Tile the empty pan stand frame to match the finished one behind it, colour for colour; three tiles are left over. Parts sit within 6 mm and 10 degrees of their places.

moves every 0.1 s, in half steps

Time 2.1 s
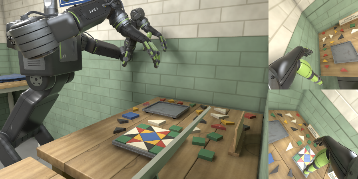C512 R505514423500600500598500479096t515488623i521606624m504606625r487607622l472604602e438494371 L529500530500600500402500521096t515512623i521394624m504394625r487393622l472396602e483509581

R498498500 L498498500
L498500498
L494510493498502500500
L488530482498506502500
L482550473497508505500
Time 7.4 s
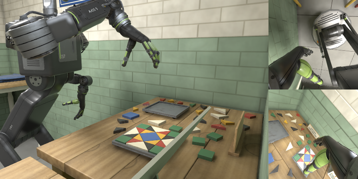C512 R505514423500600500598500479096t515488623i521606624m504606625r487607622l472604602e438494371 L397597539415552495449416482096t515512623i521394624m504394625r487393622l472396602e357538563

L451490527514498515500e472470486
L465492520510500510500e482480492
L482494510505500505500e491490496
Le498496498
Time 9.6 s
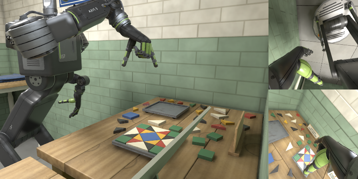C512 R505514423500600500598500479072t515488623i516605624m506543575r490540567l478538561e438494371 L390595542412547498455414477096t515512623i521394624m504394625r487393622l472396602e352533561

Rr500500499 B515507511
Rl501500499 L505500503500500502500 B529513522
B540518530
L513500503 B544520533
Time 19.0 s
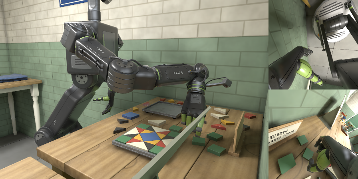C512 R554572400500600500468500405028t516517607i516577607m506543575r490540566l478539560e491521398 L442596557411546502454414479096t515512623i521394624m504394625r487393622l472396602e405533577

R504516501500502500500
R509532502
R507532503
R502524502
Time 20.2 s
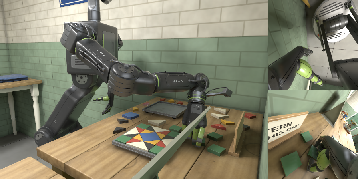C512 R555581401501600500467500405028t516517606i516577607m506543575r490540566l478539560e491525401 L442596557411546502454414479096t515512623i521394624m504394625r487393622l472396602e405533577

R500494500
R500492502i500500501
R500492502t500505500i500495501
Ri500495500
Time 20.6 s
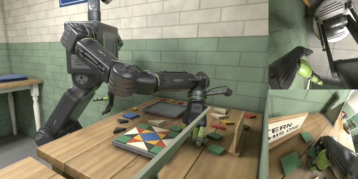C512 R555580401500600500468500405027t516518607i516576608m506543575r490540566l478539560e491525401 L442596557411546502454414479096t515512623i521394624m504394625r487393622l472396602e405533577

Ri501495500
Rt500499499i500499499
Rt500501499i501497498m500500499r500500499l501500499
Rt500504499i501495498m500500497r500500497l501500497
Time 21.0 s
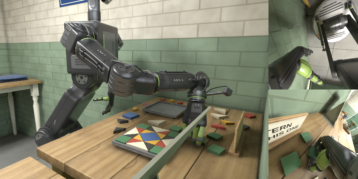C512 R555580401500600500468500405024t516519606i517573608m506543574r490540566l478539560e491525401 L442596557411546502454414479096t515512623i521394624m504394625r487393622l472396602e405533577

Rt500506499i501494498
R500490500m500500497r500500497l501500497
R500482502t501507499i501493499m500500497r500500497l501500497
R499472504m500500497
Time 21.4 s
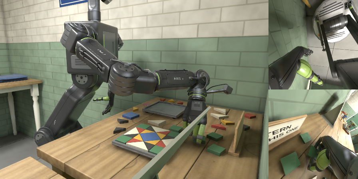C512 R555578401500600500468500405022t516520607i517572608m506544570r490540562l479539555e491524401 L442596557411546502454414479096t515512623i521394624m504394625r487393622l472396602e405533577

R496468509500496500500m500500497r500500497l500500498
R493466516500492500500m500500497r500500497l500500498e497482486
R489466527500488500500e500472482
R477478556500476500500m500500497r500501498l500501498e496474480
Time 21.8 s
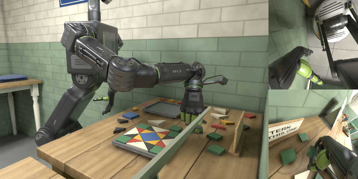C512 R553571406501600500475500403022t517521607i517572608m506544567r490540559l479539553e491520398 L442596557411546502454414479096t515512623i521394624m504394625r487393622l472396602e405533577

R463494586500462502500e493486485
R457500602500454502500m500500497r500501498e496492493
R457500604500452500500e506490501
R457498605500450500500m500501498r499501499l500501499e520474506
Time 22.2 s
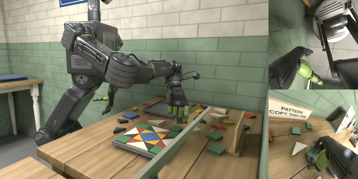C512 R544571428501600500510500401022t517521607i517572608m506544563r490541557l479540552e490517396 L442596557411546502454414479096t515512623i521394624m504394625r487393622l472396602e405533577

R458498607500450502500e536456515
R458500607500452502500e547446527
R458500607500452502500r500502499l500501500e556436539
R457498605500452502500e557444553
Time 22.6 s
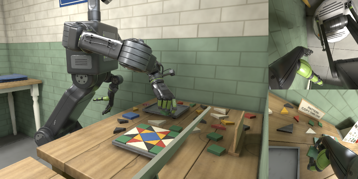C512 R534571452500600500547499411023t517521607i517572608m506545563r490542556l478542551e500506402 L442596557411546502454414479096t515512623i521394624m504394625r487393622l472396602e405533577

R457500604500452502500e548472559
R459504603500452502500e540496563
R461506601502454502500e533512567
R465506583502462502500e525512558
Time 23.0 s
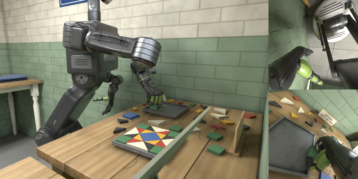C512 R525572474500600500574500433023t517521607i517572608m506545563r490543556l478542551e510504416 L442596557411546502454414479096t515512623i521394624m504394625r487393622l472396602e405533577

R473506563500470500500
R486504538500480500500
R494500518
R497500505502498500500
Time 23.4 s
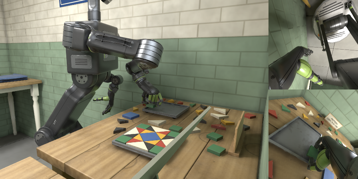C512 R522572482500600500582500443023t517521607i517572608m506545563r490543556l478542551e513505423 L442596557411546502454414479096t515512623i521394624m504394625r487393622l472396602e405533577

R500500500
hold
hold
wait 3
R499500496
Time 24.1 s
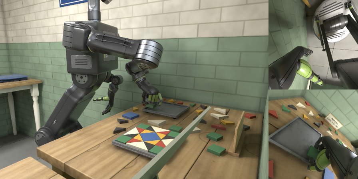C512 R522573482500600500582500443023t517521607i517572608m506545563r490543556l478542551e513505423 L442596557411546502454414479096t515512623i521394624m504394625r487393622l472396602e405533577

hold
hold
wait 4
R500498502
R501500504
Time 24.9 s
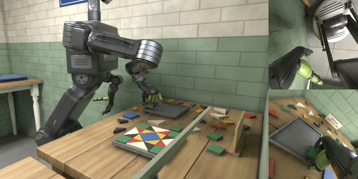C512 R522573482500600500582500443023t517521607i517572608m506545563r490543556l478542551e513505423 L442596557411546502454414479096t515512623i521394624m504394625r487393622l472396602e405533577

R501504504
R500510502
R500512500
R500512498
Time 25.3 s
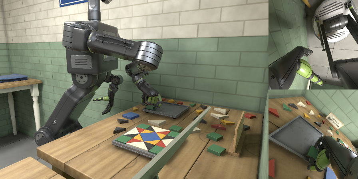C512 R522575482500600500582500443023t517521607i517572608m506545563r490543556l478542551e513507424 L442596557411546502454414479096t515512623i521394624m504394625r487393622l472396602e405533577

R497508497
R493502497
R491500496
R491500496t501505499i500495499
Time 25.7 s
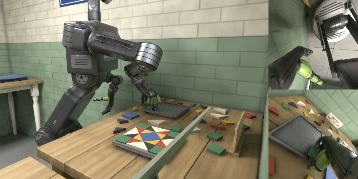C512 R520576482500600500582500443023t517521607i517572608m506545563r490543556l478542551e512508424 L442596557411546502454414479096t515512623i521394624m504394625r487393622l472396602e405533577

Rt500502500i500498500
Rt500499500i500501500
Rt499497500i500502500
hold
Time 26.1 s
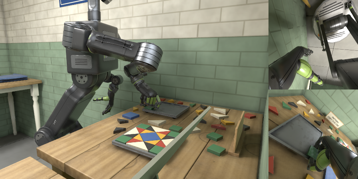C512 R520576482500600500582500443025t517519607i517574609m506545563r490543556l478542551e512508424 L442596557411546502454414479096t515512623i521394624m504394625r487393622l472396602e405533577

hold
hold
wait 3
R500492500500498500500
R500484498t499493504i499506502m500500501r500499501l500500501
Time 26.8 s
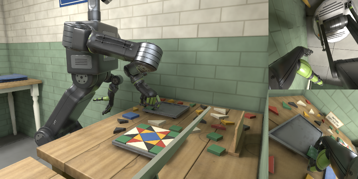C512 R520575482500600500582500443026t516518607i517574609m506545563r490543556l478542551e512508424 L442596557411546502454414479096t515512623i521394624m504394625r487393622l472396602e405533577

R503474495500500500500t500490511i499515514m500499506r500498504l501498503
R506468490500502500500t500487516i499516516m500498507l501497504e503476493
R509468484500504500500t500491513m500499507r500499507l500499504
R514470472500506500500t502495507i500502504m500500506r500499505l500500502e495470477
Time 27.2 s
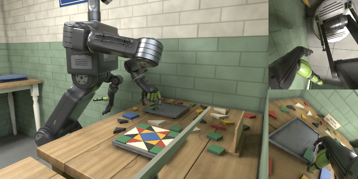C512 R521569480500600500582500442048t516504622i515592624m506543569r490541561l478540555e512503421 L442596557411546502454414479096t515512623i521394624m504394625r487393622l472396602e405533577

R533482444500512500500t500500502r500499504l500500502e488446455
R551494415500518500500t501499500r500500502e474450436
R558498399500522502500t500499500m500500501r500500502l500500502e458470421
R559500395500522502500t499499500e452480422
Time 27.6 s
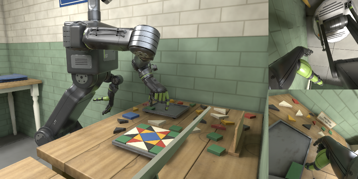C512 R530567463499600500574501432049t517503624i515591626m506543573r490540565l478540557e507494408 L442596557411546502454414479096t515512623i521394624m504394625r487393622l472396602e405532577

R561500395500522500500t498500500m500500501l501500502e455478434
R561498397500522498500e457486446
R562496399500522498500t499500500e456500450
R562496399500522500500e463502461
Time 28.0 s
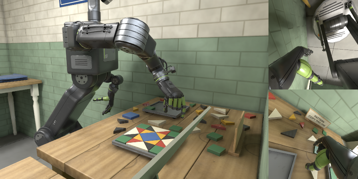C512 R544567440500600500561501421049t515503624i515591626m506543574r490540566l479540559e497492395 L442596557411546502454414479096t515512623i521394624m504394625r487393622l472396602e405533577

R561500397500522500500e471494471
R561500397500522498500
R559502397498522498500
R558504401498520500500
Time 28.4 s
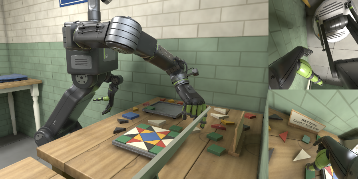C512 R557567416499600500547500412049t515503624i515591626m506543574r490540566l479540559e492491390 L442595557411546502454414479096t515512623i521394624m504394625r487393622l472396602e405533577

R550504418500518500500
R538504439500514498500
R523502464500508498500
R511500485
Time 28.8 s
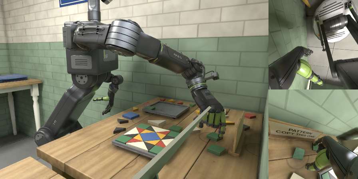C512 R566568402499600501537501407049t515503624i515591626m506543574r490540566l479540559e492493391 L442596557411546502454414479096t515512623i521394624m504394625r487393622l472396602e405533577

hold
hold
hold
hold
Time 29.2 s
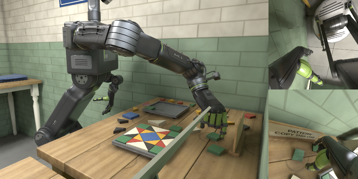C512 R566568401500600501537501407049t515503624i515591626m506543574r490540566l479540559e492493391 L442596557411546502454414479096t515512623i521394624m504394625r487393622l472396602e405533577

hold
hold
hold
R500498502
hold
R500498502500502500500
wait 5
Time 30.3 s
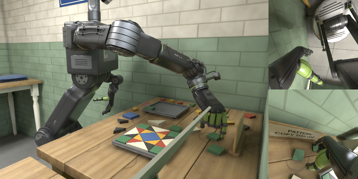C512 R566568401500600501537501407049t515503624i515591626m506543574r490540566l479540559e493493391 L442596557411546502454414479096t515512623i521394624m504394625r487393622l472396602e405533577

R503510503498498500500e505500505
R505522505e510506510
R505526505e508512508
R503526503e503512505
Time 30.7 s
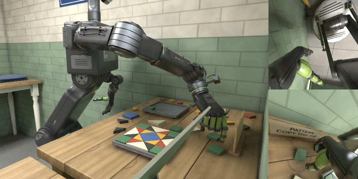C512 R567572402500600500537500407049t515503624i515591626m506543574r490540566l479540559e494495393 L442596557411546502454414479096t515512623i521394624m504394625r487393622l472396602e405533577

R500520500
R498512498
R495504497
R490498492
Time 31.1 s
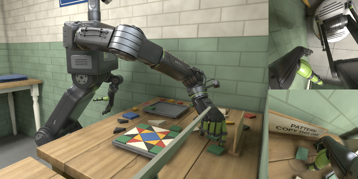C512 R567576402500600500537500407049t515503624i515591626m506543574r490540566l479540559e494496393 L442596557411546502454414479096t515512623i521394624m504394625r487393622l472396602e405533577

R485498487
R482498485
R488498492
hold
